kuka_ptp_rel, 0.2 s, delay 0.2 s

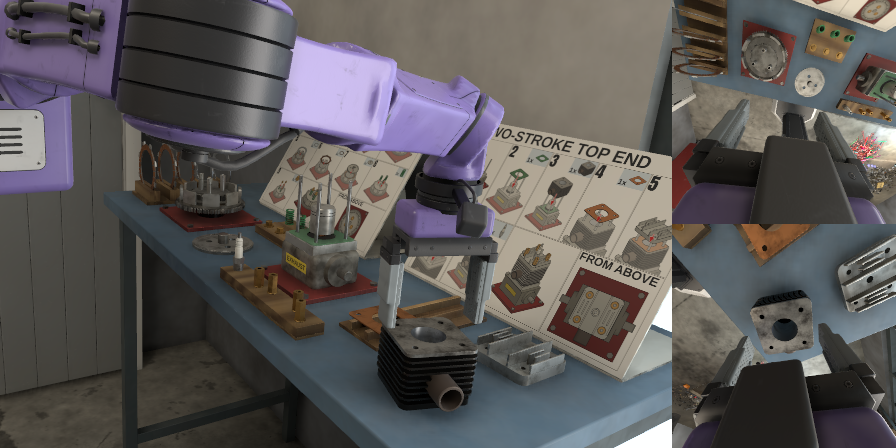R joints 117 89 55 109 -62 -98 -18, 425 -448 98, 0 0 -100, 93 -37 0, 94. L joints 155 28 30 100 -11 -87 58, 488 203 304, 0 0 -100, 0 -100 0, 94. Torso joints 782. Base. Camera -61 -867 371, 61 75 -28, 79 -61 8

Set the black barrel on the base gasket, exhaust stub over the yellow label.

R: PTP_REL {A1 -1.66, A2 -1.15, A3 -1.62, A4 -0.96, A5 -2.23, A6 4.32, A7 -1.60}
